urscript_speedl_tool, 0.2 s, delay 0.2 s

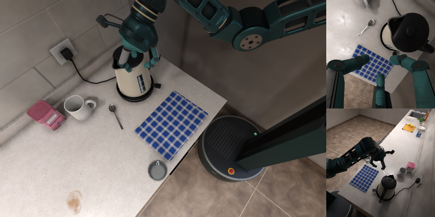R -78 420 363, -17 98 6, 64 6 77, 46, tips 0 -34 153, 26 15 153, -26 15 153. Camera 723, 0 90 43, 100 0 0

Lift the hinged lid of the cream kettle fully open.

speedl(in_tool([0.134, 0.062, -0.007, 0.10, 0.12, -0.12]), a=5)
rq_move(227)
set_thumb([0.000, 0.059, -0.025])
set_index([-0.084, -0.052, -0.039])
set_middle([0.084, -0.052, -0.039])
